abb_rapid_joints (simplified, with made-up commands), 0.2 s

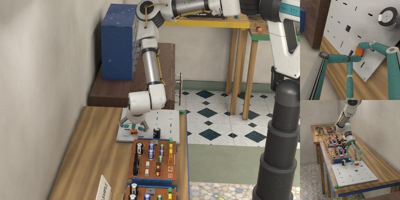R joints 70 57 -121 103 67 -94 18, 323 -510 46, -42 -57 -70, 59 42 -69, 41, tips 0 24 184, 25 14 200, -25 14 200. Torso joints 521. Base. Camera 1445 790 1033, -61 -65 -45, -74 67 2
MoveAbsJ [70.4,57.1,-120.8,103.2,67.0,-93.6,18.1], v10, fine, tool0;
g_MoveTo 41.4;
Set_thumb [0.0,24.0,183.8];
Set_index [25.2,14.3,199.6];
Set_middle [-24.6,14.0,199.8];
Set_torso [520.8];
Set_base [0.0,0.0,0.0];

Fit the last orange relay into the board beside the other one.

MoveAbsJ [68.9,49.6,-124.9,98.9,66.5,-99.4,9.2], v150, fine, tool0;
g_MoveTo 41.0;
Set_thumb [0.0,24.6,183.4];
Set_index [24.7,13.9,200.4];
Set_middle [-24.4,14.3,199.6];
Set_torso [521.7];
Set_base [0.1,0.0,0.0];
